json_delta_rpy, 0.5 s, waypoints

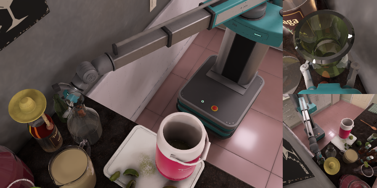R 1081 -329 67, 77 -15 -61, -18 -98 1, 52. Camera 1318 287 980, -45 -37 -82, -62 79 -1

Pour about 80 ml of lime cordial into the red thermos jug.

{"arm": {"position": {"x": 0.1, "y": 0.0, "z": -0.3}, "grip": 0.60}}
